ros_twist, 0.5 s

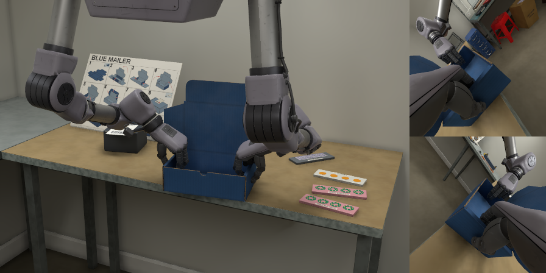R 277 -127 839, 21 7 -98, -19 98 4, 5, tips 14 37 123, 21 57 124, 5 57 123, -12 43 54, -28 40 51. L 245 94 836, 20 -2 -98, -3 100 -2, 4, tips 16 -32 124, 21 -52 124, 5 -50 124, -12 -43 54, -28 -40 51. Base. Camera -983 -604 1415, 85 42 -32, 44 -90 1

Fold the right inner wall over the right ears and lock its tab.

right_twist: {linear: {x: 0.000, y: 0.001, z: -0.012}, angular: {x: 0.00, y: 0.00, z: 0.00}}
right_gripper: {position: 0.000}
right_thumb: {thumb_x: 0.001, thumb_y: -0.001, thumb_z: -0.001}
right_index: {index_x: 0.000, index_y: 0.000, index_z: 0.000}
right_middle: {middle_x: 0.000, middle_y: 0.002, middle_z: 0.001}
right_ring: {ring_x: 0.000, ring_y: 0.000, ring_z: 0.000}
right_little: {little_x: 0.000, little_y: 0.000, little_z: 0.000}
left_twist: {linear: {x: 0.000, y: 0.000, z: 0.000}, angular: {x: 0.00, y: 0.00, z: 0.00}}
left_gripper: {position: 0.000}
left_thumb: {thumb_x: 0.000, thumb_y: 0.000, thumb_z: 0.000}
left_index: {index_x: 0.000, index_y: 0.000, index_z: 0.000}
left_middle: {middle_x: 0.000, middle_y: 0.000, middle_z: 0.000}
left_ring: {ring_x: 0.000, ring_y: 0.000, ring_z: 0.000}
left_little: {little_x: 0.000, little_y: 0.000, little_z: 0.000}
cmd_vel: {linear: {x: 0.000, y: 0.000}, angular: {z: 0.000}}
